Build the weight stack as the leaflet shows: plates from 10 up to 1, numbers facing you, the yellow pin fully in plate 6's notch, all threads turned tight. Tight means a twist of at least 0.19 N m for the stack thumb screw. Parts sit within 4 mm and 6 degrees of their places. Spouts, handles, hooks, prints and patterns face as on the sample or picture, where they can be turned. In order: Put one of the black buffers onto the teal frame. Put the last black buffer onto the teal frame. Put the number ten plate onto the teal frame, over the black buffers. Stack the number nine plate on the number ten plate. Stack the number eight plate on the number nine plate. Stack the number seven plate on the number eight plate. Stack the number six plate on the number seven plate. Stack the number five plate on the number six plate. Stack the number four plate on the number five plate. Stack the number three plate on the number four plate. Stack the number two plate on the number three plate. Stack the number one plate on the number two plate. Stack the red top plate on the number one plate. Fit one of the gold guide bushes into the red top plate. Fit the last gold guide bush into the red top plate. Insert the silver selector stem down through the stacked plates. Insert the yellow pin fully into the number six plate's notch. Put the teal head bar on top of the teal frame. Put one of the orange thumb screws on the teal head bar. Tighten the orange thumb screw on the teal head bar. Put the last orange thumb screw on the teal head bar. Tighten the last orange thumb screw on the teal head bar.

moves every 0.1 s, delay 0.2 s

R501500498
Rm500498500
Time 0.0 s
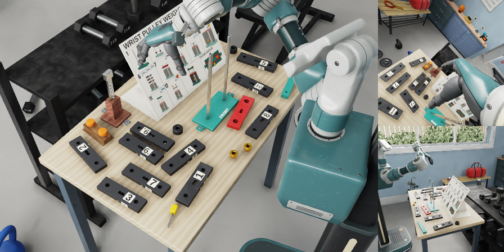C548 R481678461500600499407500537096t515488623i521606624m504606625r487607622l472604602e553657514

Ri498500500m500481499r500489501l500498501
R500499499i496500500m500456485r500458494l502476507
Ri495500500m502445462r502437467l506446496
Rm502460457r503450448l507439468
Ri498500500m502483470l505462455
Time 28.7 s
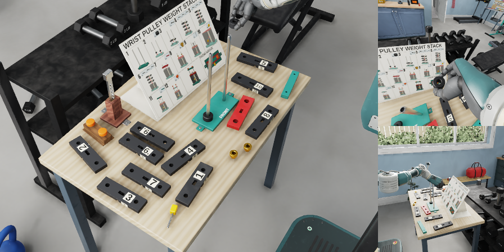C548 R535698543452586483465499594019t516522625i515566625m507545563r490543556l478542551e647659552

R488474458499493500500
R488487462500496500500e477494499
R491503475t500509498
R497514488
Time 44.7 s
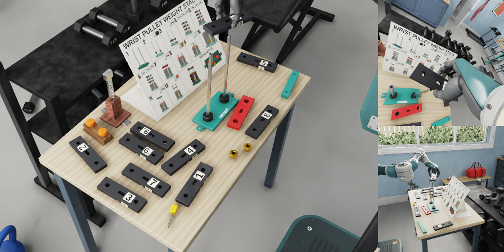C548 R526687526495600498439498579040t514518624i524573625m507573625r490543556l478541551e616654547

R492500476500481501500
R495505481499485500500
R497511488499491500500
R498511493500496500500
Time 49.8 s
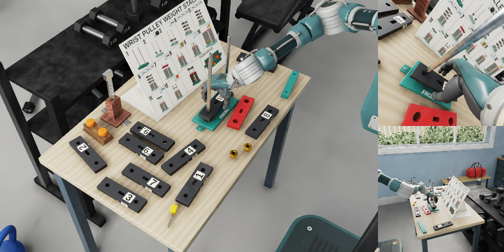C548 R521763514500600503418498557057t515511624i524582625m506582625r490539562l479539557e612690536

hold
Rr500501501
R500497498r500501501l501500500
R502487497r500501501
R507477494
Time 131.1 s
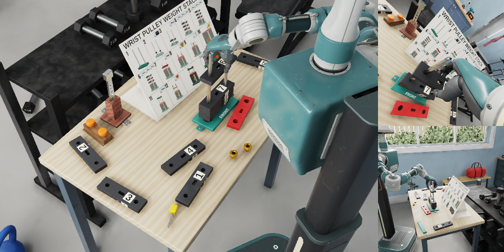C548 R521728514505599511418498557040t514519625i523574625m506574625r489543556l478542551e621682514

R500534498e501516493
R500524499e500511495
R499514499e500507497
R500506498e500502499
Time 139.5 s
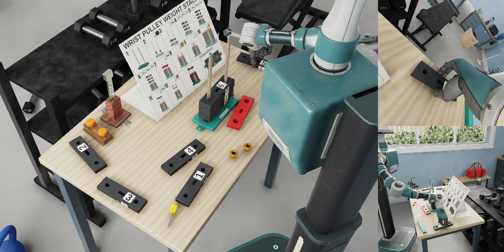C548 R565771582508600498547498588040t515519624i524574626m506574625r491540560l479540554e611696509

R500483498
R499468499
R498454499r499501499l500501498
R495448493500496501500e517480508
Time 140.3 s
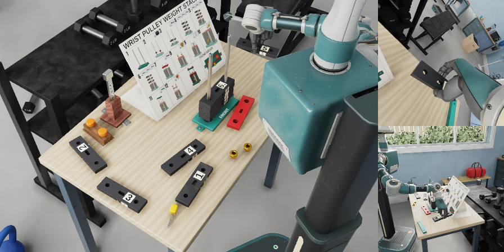C548 R561747576508600500534498594040t515519624i524574626m506574625r490542557l478542551e622686512

R478456474500480500500e510483504
R477455475500480500500e508482504
R477454475499480500500
R476453475499480499500
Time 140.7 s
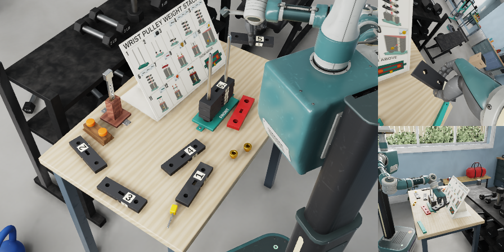C548 R552729566509600503506497600040t515519624i523574625m506574625r490543556l478542551e627679514

R476453475500481499500
R475454475500481500500
R476455474500480500500e496482505
R476457473500480500500e494481505
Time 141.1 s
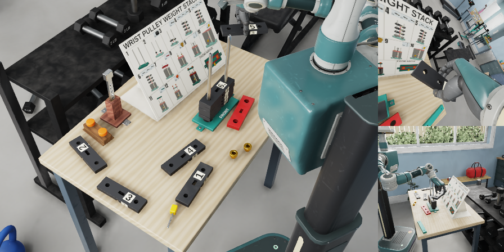C548 R542711556509600505478497597040t515519624i523574625m506574625r490543556l478542551e626673515

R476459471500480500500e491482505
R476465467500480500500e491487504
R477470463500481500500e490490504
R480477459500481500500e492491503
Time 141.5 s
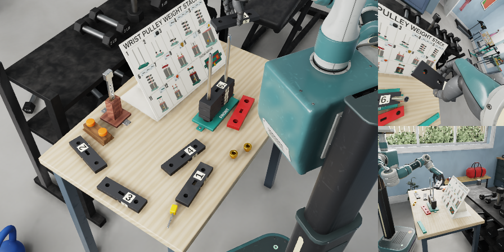C548 R533695544507599508450497587040t515519624i523574625m506574625r490543556l478542551e623666517

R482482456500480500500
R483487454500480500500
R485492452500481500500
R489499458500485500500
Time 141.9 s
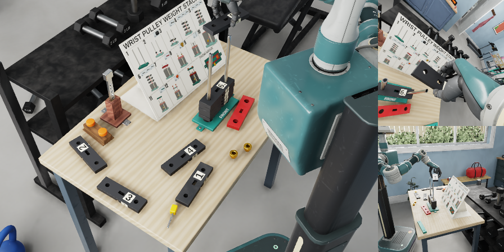C548 R525688526505599510428497569040t515519624i523574625m506574625r490543556l478542551e619663519

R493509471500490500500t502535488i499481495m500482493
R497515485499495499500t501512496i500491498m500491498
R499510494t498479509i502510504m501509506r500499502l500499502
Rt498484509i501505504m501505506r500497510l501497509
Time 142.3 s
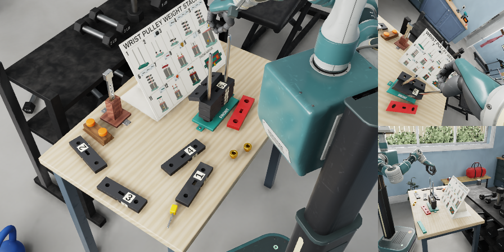C548 R522690514504599511417497556000t517550616i522558622m506556619r490543556l478542551e617665519

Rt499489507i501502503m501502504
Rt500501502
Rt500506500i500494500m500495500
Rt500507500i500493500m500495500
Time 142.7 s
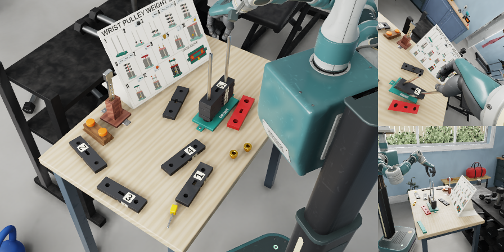C548 R522691514504599510417497556010t515535625i524561626m507559625r490540566l479539559e617666519

Rm500495500
Rt500499501i501501501m500495498
Rt499483503i500519503m499489488
Rt499466502i498532502m498485469
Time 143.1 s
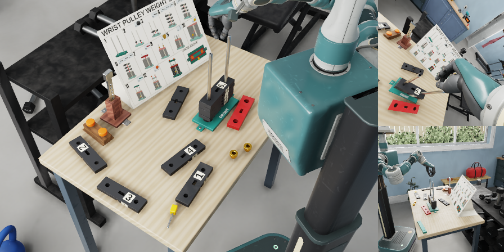C548 R522691514504599510417497556000t515541625i524556626m507553625r490540566l479539559e617666519

Rt501460500i492542497m499491459
Rt501463495i492531495m501501465
Ri494518495m501503483
Rt500488497m501501495
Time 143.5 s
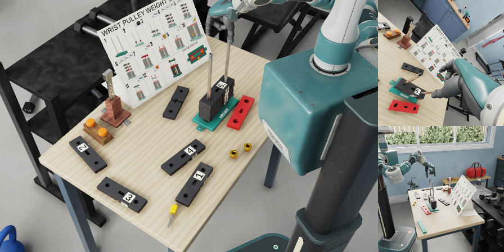C548 R522691514504599510417497556055t515500626i518599626m505541582r490540566l479539559e617666519

Ri499502499m501501497
hold
hold
hold
hold
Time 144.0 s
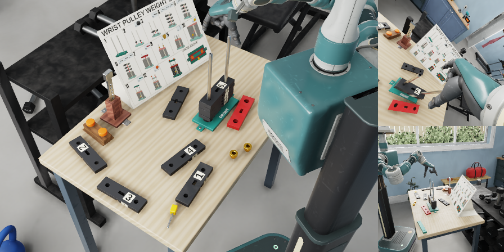C548 R522691514504599510417497556072t515488623i515605624m507543574r490540566l479539559e617666519

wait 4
B500501501
B497506507
B492515520
B485526535
B479536549
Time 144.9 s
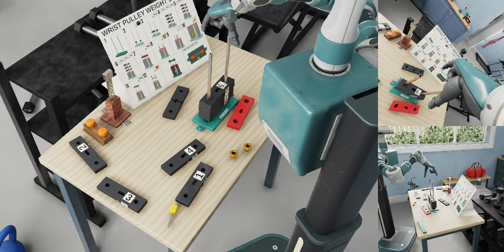C548 R516691509503599510416497554072t515488623i515605624m507543574r490540566l479539559e613666517

B475545560
B471551568
B468554573
B466555576
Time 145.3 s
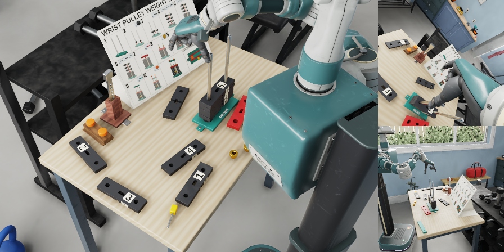C548 R489691482502599511408497540072t515488623i515605624m507543574r490540566l479539559e581665505

B467554575
B469551571
B473546564
B477539554
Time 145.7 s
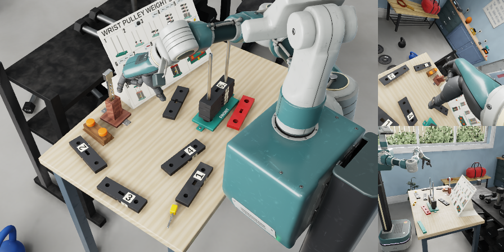C548 R461691439500599511402497519072t515488623i515605624m507543574r490540566l479539559e546665482

B482531542
B488521529
B495510514
hold
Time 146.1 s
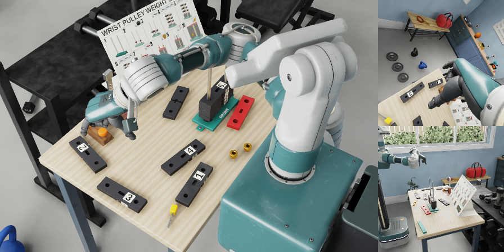C548 R448691410498599511400498506072t515488623i515605624m507543574r490540566l479539559e528666464

hold
hold
hold
hold
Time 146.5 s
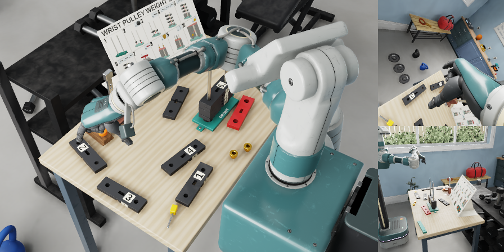C548 R448691411498599511400497506072t515488623i515605624m507543574r490540566l479539559e527666463

hold
hold
hold
hold
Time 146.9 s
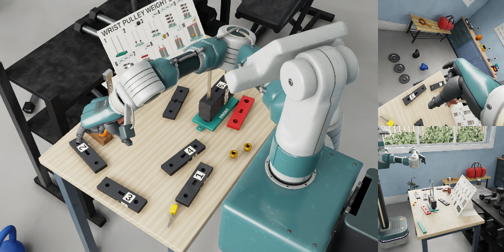C548 R448691409498599511400497505072t515488623i515605624m507543574r490540566l479539559e527666463

hold
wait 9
R505508511501501500500t500501501i500494502
R510518525503502500500t500507502i500486502
R514526537504503499500t500512501i500483501
